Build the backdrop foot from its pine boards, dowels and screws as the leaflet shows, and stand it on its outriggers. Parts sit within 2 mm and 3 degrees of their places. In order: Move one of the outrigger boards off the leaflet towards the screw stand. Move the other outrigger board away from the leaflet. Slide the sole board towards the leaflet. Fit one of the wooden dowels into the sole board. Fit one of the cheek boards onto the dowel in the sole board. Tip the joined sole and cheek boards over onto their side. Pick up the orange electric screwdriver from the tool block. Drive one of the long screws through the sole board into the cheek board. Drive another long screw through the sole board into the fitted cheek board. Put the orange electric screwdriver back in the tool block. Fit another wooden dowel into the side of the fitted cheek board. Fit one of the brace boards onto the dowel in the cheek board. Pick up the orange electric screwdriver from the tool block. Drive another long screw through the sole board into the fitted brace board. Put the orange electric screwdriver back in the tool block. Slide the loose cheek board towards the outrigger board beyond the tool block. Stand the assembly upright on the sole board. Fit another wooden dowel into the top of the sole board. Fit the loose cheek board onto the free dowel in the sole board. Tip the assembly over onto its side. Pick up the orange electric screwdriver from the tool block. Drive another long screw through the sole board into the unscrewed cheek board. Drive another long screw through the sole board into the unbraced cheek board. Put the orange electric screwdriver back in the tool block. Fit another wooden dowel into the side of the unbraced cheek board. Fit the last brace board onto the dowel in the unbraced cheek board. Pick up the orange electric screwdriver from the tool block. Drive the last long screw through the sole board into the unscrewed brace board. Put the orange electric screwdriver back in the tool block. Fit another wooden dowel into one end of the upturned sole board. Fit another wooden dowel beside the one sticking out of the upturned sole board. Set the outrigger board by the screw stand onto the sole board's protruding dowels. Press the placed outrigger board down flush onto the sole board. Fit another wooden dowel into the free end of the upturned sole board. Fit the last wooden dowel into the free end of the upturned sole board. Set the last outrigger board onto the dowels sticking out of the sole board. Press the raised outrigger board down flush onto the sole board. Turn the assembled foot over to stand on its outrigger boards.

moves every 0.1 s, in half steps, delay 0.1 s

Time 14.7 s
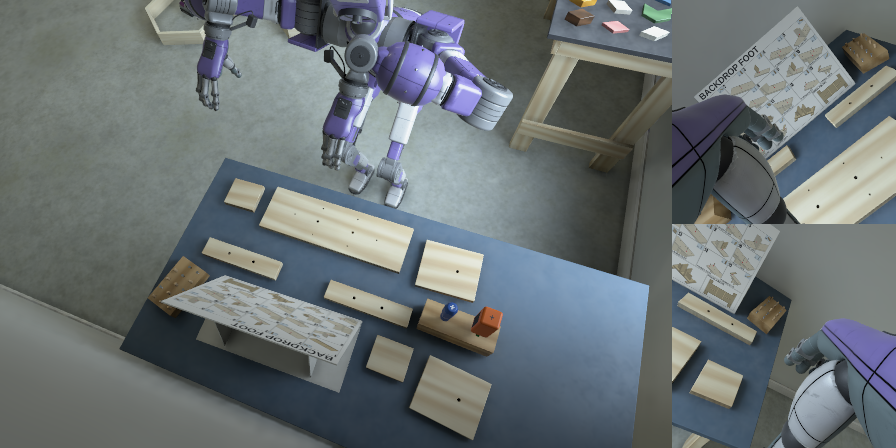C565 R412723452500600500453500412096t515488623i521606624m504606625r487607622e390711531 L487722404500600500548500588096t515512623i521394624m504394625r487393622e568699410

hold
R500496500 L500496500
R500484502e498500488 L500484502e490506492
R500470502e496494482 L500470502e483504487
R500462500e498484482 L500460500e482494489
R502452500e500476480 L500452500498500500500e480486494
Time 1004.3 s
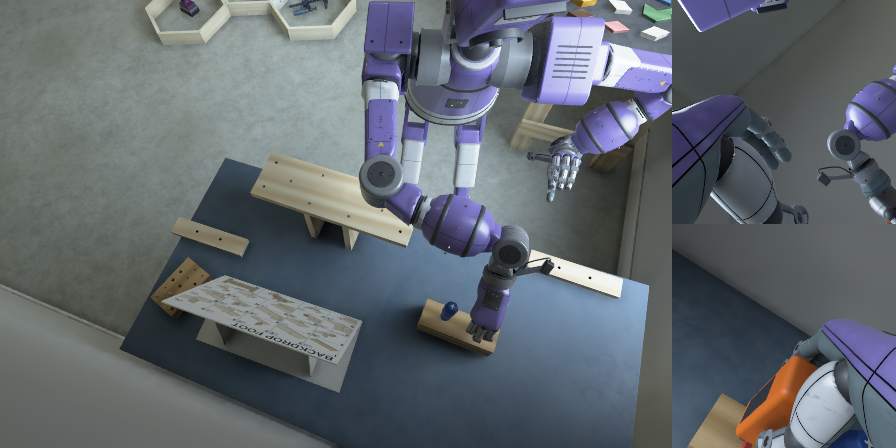C565 R567757302504600496461498408052t516512624i522579625m503579626r486571620e510706367 L614743377462502407515599496045t515483624i521424625m504423625r487424622e688714433

Rt499493500i499509500m501508500r501514501
Rt500497500i500502500m501502500
Ri500498500
hold
Rt500501500
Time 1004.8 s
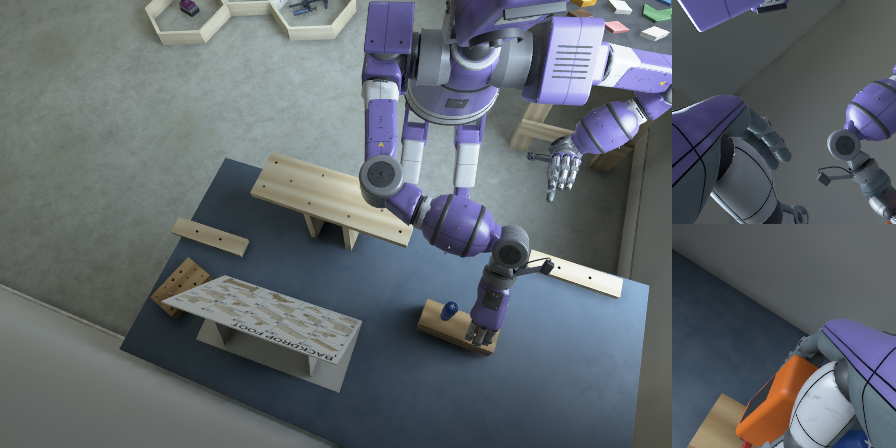C565 R567757302504600496461498408070t515504624i521589625m504589626r487590622e510706367 L614743377462502407515599496045t515483624i521424625m504423625r487424622e688714433

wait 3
R500498500
R500488500
R500474502
R498454502
R496438502
R496430504e492460497
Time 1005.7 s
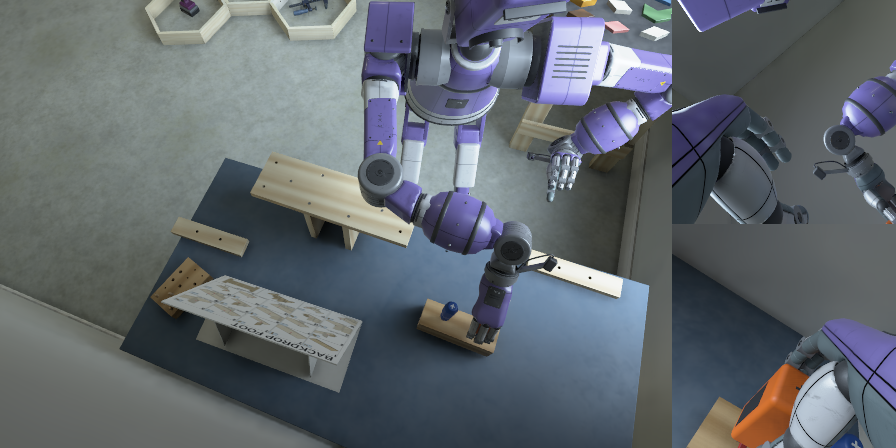C565 R567752302504600496461498408070t515504624i521589625m504589626r487590622e510704367 L614743377462502407515599496045t515483624i521424625m504423625r487424622e688714433

R498428504e496456498
R498446502
R500462502
R500482500500500500500
R500494500
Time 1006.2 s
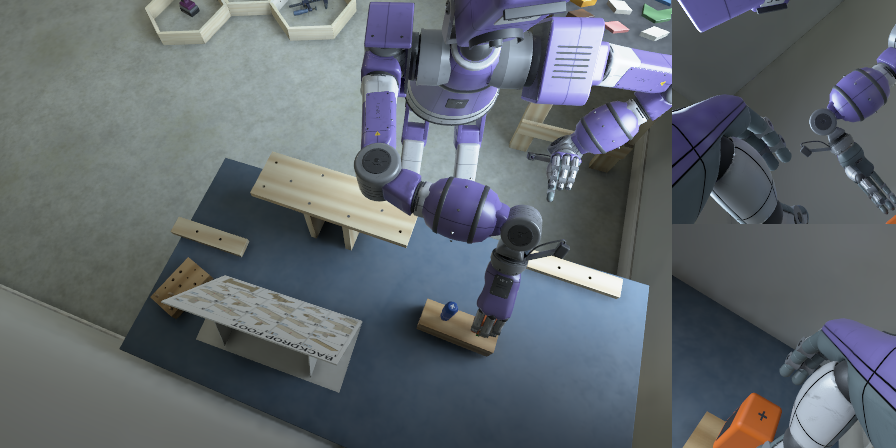C565 R567735303504600496461498408070t515504624i521589625m504589626r487590622e509695367 L614743377462502407515599496045t515483624i521424625m504423625r487424622e688714432

hold
hold
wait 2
R500486500
R500470500
R500450500
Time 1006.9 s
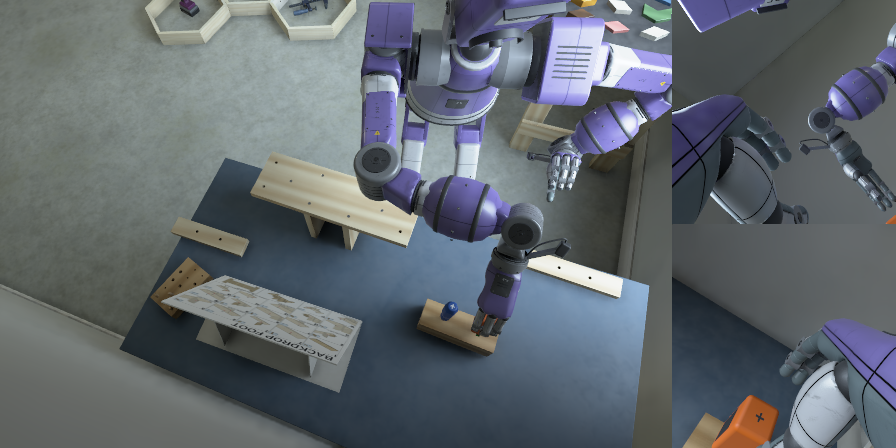C565 R566734303504600496461498408070t515504624i521589625m504589626r487590622e509694367 L614743377462502407515599496045t515483624i521424625m504423625r487424622e688714432

R500438500
R500444500
R500464500
R500482500
hold
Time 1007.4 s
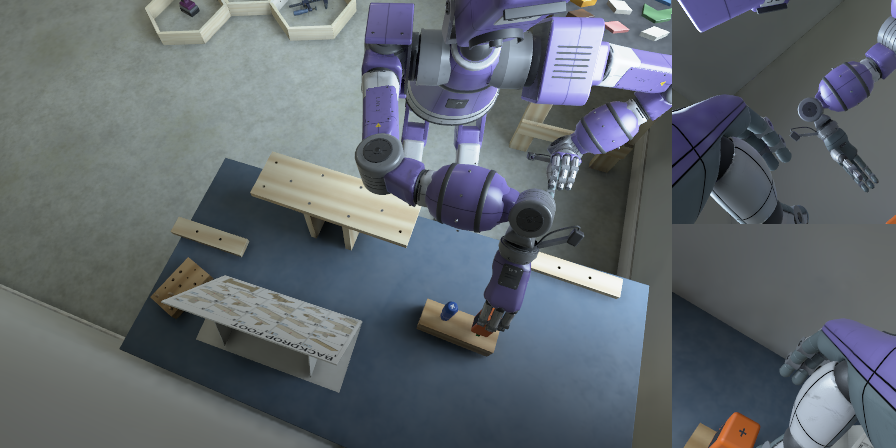C565 R566720303504600496461498408070t515504624i521589625m504589626r487590622e510688367 L614743377462502407515599496045t515483624i521424625m504423625r487424622e688714432

hold
hold
B500497500
B500493500
B499488501
B499482501
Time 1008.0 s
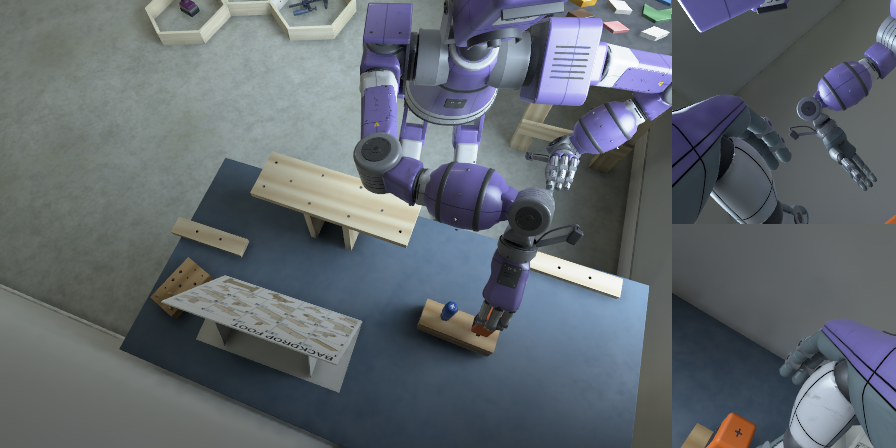C565 R564720304504600496461498408070t515504624i521589625m504589626r487590622e508687367 L612743378462502407515599496045t515483624i521424625m504423625r487424622e685714433

R498498500 B499478501
B499474501
B499471501
B499469501
B499466501
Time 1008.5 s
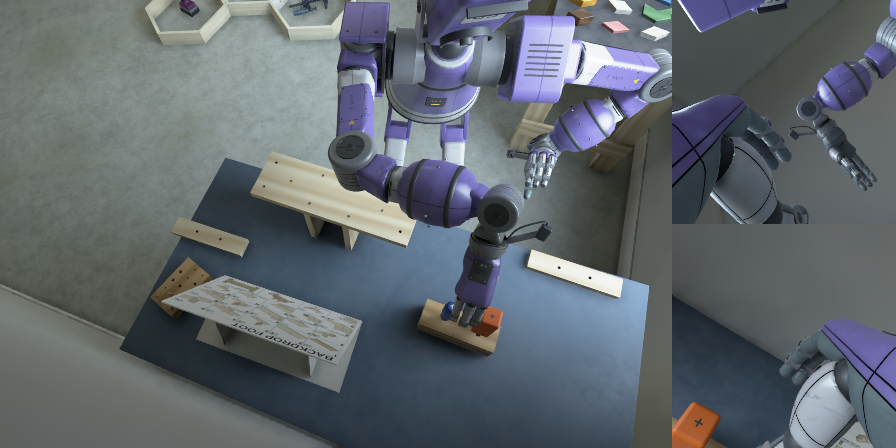C565 R552720306504600496461498408070t515504624i521589625m504589626r487590622e497687369 L599743380463502407515599496045t515483624i521424625m504423625r487424622e674714435

B499464502
B499463502
B499464502
B499465501
B499467501
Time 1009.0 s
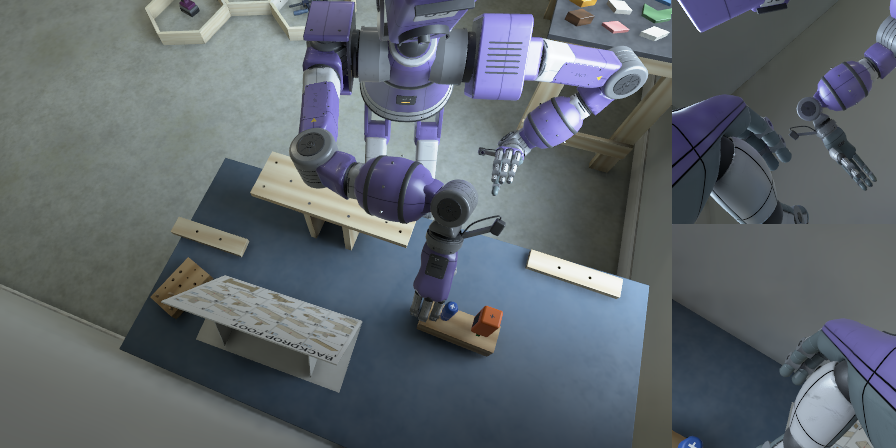C565 R531720309504600496462498407070t515504624i521589625m504589626r487590622e474687372 L578743384463502407515599496045t515483624i521424625m504423625r487424622e651714440

B499469501
B499471501
B499475501
B499479501
B499484501
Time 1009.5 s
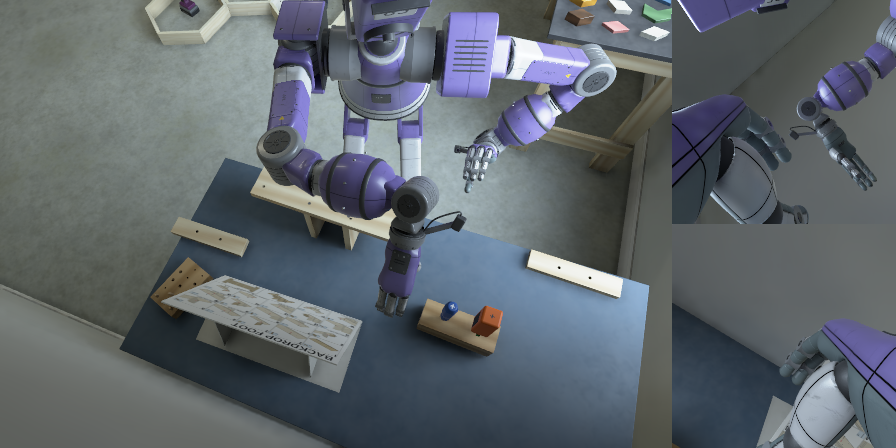C565 R517720311505600496462498407070t515504624i521589625m504589626r487590622e460687374 L563743386464502407515599496045t515483624i521424625m504423625r487424622e636714443

B499488501
B500493500
hold
hold
hold
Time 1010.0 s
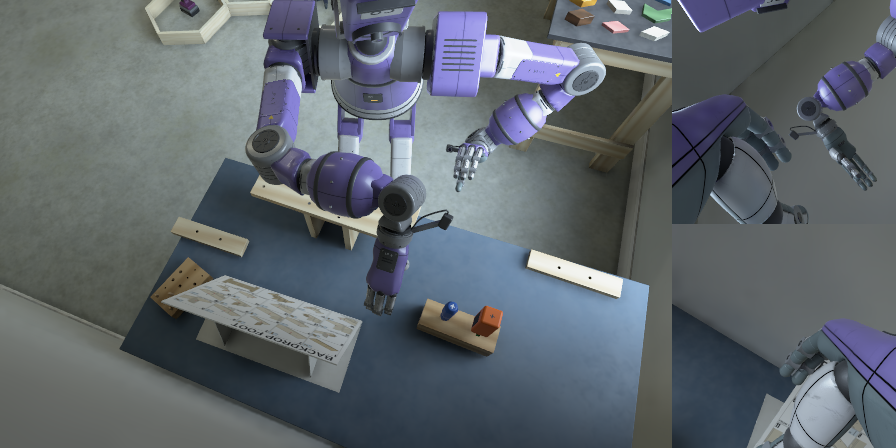C565 R513720312505600496463498407070t515504624i521589625m504589626r487590622e456687375 L560743387464502407515599496045t515483624i521424625m504423625r487424622e633714443

hold
hold
hold
hold
E496500
E478502
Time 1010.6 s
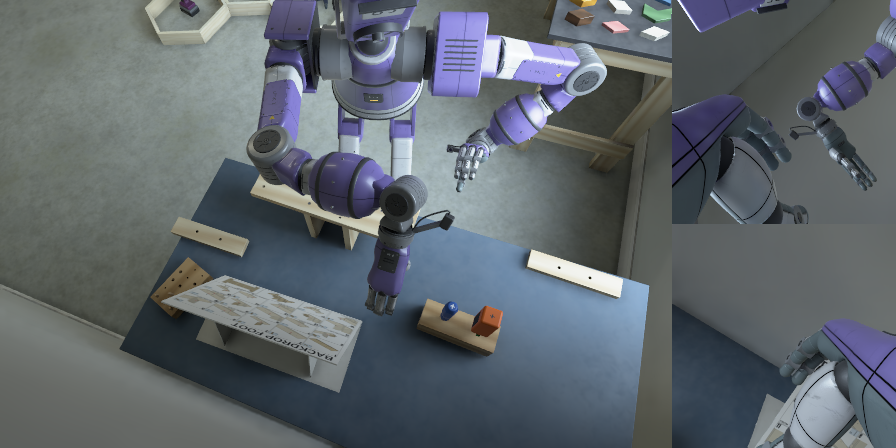C565 R514720312504600496463498407070t515504624i521589625m504589626r487590622e457687375 L560743387464502407515599496045t515483624i521424625m504423625r487424622e633714443

E448506
E413510
E385513
E369515
E368515
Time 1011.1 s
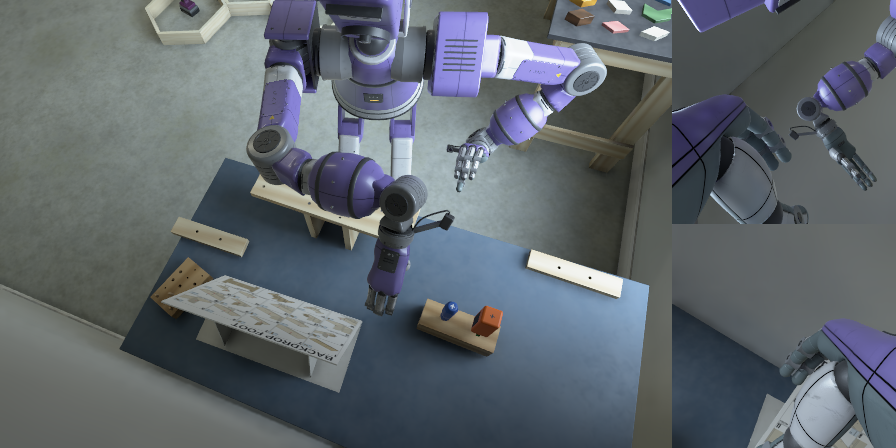C565 R514720312504600496463498407070t515504624i521589625m504589626r487590622e457687375 L560743387464502407515599496045t515483624i521424625m504423625r487424622e633714443

E384513
E413510
E448506
hold
hold
